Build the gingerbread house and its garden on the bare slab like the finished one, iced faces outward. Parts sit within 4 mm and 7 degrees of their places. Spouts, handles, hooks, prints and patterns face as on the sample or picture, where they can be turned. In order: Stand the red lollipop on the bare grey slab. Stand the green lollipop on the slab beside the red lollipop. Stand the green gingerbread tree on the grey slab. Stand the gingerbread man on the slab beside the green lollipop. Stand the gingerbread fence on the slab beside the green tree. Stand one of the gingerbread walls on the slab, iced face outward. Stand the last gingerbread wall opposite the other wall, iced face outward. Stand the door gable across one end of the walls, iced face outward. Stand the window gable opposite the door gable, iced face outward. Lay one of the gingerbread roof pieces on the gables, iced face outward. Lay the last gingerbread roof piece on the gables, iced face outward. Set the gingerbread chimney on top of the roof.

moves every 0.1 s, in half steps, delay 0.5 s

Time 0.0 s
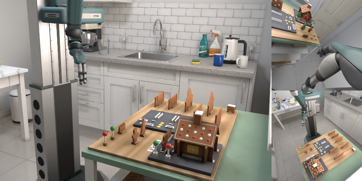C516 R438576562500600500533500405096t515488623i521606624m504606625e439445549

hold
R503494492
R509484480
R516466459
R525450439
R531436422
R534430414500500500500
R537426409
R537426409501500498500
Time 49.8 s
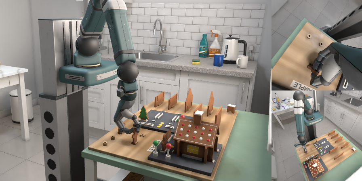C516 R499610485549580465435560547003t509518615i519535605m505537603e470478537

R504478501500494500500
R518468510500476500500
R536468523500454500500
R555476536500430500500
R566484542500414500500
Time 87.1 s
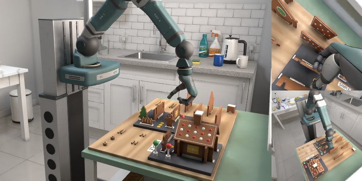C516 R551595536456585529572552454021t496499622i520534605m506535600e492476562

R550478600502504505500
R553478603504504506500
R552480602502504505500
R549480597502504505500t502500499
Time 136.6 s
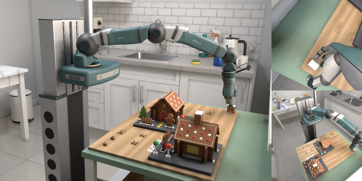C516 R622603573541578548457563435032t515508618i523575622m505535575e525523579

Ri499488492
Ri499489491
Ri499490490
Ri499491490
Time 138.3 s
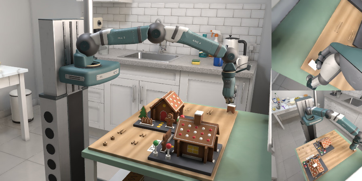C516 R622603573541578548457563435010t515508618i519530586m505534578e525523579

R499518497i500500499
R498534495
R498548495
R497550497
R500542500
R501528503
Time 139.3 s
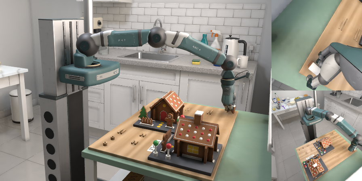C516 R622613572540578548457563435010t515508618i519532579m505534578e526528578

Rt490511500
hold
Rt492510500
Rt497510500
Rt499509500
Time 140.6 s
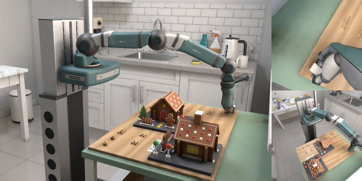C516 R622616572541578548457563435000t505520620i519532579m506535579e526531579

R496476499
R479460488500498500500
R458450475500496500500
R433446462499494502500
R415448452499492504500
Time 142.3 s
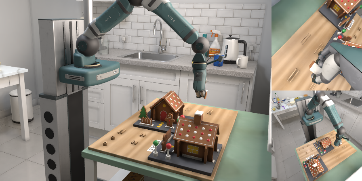C516 R577590551532579552463561430000t504521621i519532579m505534578e499480570

R431494480501496503500
R458508488
R483510494501498503500
R496504499
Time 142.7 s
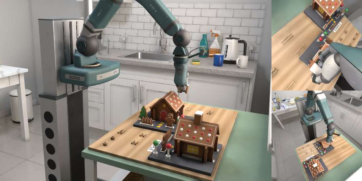C516 R554582545528580553465560428000t504521621i519532579m505534578e484468569

hold
hold
R500512500494504492500
R500522500489508482500
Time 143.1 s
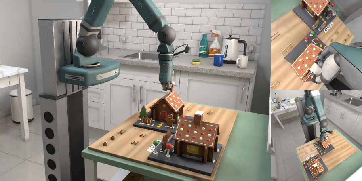C516 R539580541526580554467560427000t504521621i519532579m505534578e475463570

R500522500491508484500
R500516500
hold
hold
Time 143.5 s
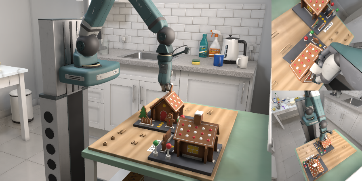C516 R539581541526580554467560427000t504521621i519532579m505534578e475463569

R500500500
hold
Rt498493501m500501500
Rt499498502
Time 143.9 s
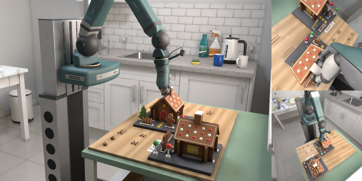C516 R539585541535580549469559426000t504521621i519532579m505534578e474463570

Rt499501502
Rt499502502m500499500
hold
Rt499498501
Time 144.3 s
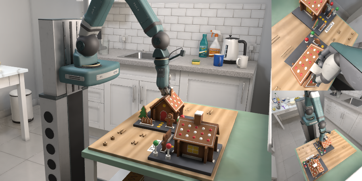C516 R539585541535580549469559426000t504520621i519532579m505534578e474463570

Rt499495501
Rt498492500
Rt498489499
Rt498490499
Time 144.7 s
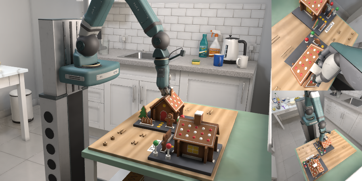C516 R539585541535580549469559426001t502517623i519532579m505534578e474463570

Rt496493499
Rt495496499
Rt495495498
Rt496494498
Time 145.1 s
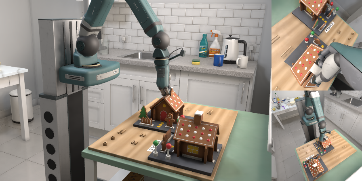C516 R539585541535580549469559426008t501510624i519532579m505534578e474463570

Rt497492498
R499496497t498494498
R498488495
R498474495
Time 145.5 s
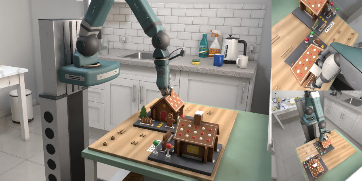C516 R539585541535580549469559426018t495500623i519532579m505534578e474463570

R499460497
R500442500
R500432500
R500440500
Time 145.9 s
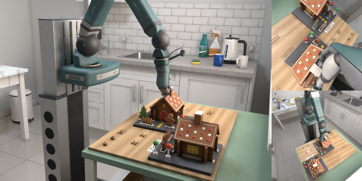C516 R539585541535580549469559426025t492493620i519532579m505534578e474463570

R500460500
R502480501
hold
hold
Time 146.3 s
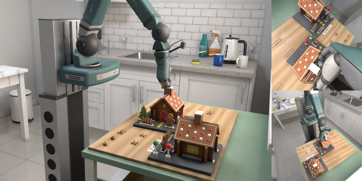C516 R539575540535580549469559426026t492492620i519532579m505534578e469461572

hold
R497488501t511509502i501521525m501509496
R490476503t522508505i498544544m501509497
R472466514i495556540
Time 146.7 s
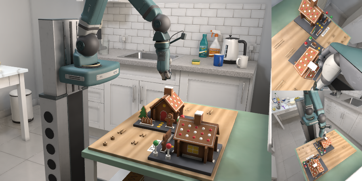C516 R539568540535580549469559426026t492492620i519532579m505534578e465458575

R454462522t511502502i495540519m500503500
R443464529t504501500i497519503
R441470530t502500500i499507500
R453478526
R469486517
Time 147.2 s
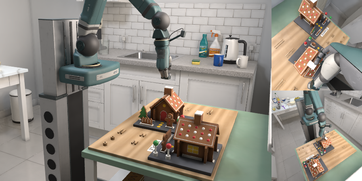C516 R538565541535580549469559426037t508499624i519561616m506542575e463458576

R485494507
hold
hold
hold
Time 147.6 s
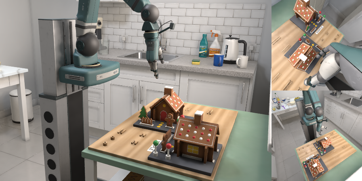C516 R526558546535580549469559426052t515501625i515592626m506544574e450455584

hold
hold
hold
hold
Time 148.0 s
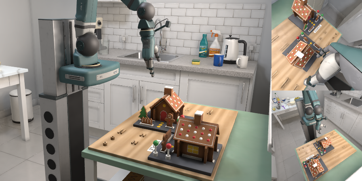C516 R523557548535580549469559426053t515500625i515593626m506544574e446454587

hold
hold
hold
hold
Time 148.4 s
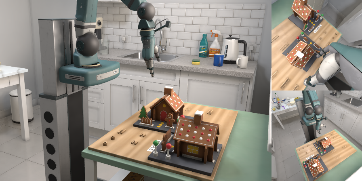C516 R523557548535580549469559426053t515500625i515593626m506544574e446454587

hold
hold
hold
hold
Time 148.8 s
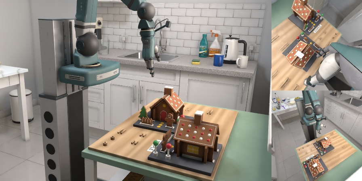C516 R523557548535580549469559426053t515500625i515593626m506544574e446454587

done
